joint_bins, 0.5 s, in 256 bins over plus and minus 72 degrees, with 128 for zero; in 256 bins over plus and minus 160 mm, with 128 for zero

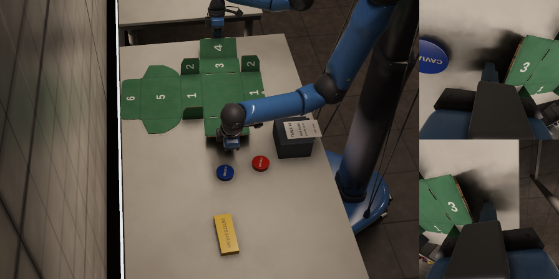R joints 19 9 85 15 -99 -16, 473 -289 917, 0 28 -96, -2 -96 -28, 0. L joints 14 10 84 16 -98 -13, 485 252 918, -1 -27 -96, -2 -96 27, 0. Torso joints 834. Base. Camera 650 1415 2299, -6 -66 -75, -100 9 0

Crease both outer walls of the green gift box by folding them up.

123 127 130 127 129 132 1 124 127 129 127 129 132 1 128 128 128 128
